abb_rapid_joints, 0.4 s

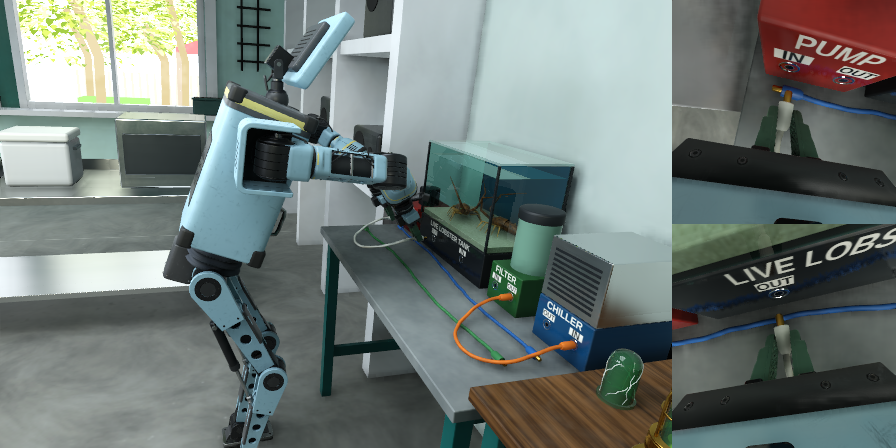R joints 105 -2 -112 66 -119 59 -97, 611 45 856, 50 1 -86, 2 -100 0, 17. L joints 111 46 -119 93 57 -46 68, 605 295 855, 50 2 -87, 1 -100 -1, 17. Torso joints 457. Base. Camera -108 -1414 1415, 26 91 -31, 97 -25 6
T_ROB_R: MoveAbsJ [104.8,-2.1,-112.5,66.4,-118.8,59.4,-97.1], vmax, fine, tool0;
T_ROB_R: g_MoveTo 17.4;
T_ROB_L: MoveAbsJ [110.9,45.5,-119.0,93.2,56.6,-45.8,68.1], vmax, fine, tool0;
T_ROB_L: g_MoveTo 17.4;
Set_torso [457.4];
Set_base [0.0,0.0,0.0];

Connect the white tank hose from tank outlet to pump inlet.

T_ROB_R: MoveAbsJ [104.5,-2.2,-112.3,64.9,-118.3,58.8,-98.5], vmax, fine, tool0;
T_ROB_R: g_MoveTo 0.0;
T_ROB_L: MoveAbsJ [110.8,45.0,-118.8,91.3,58.1,-45.2,66.4], vmax, fine, tool0;
T_ROB_L: g_MoveTo 0.0;
Set_base [0.0,-0.3,0.0];
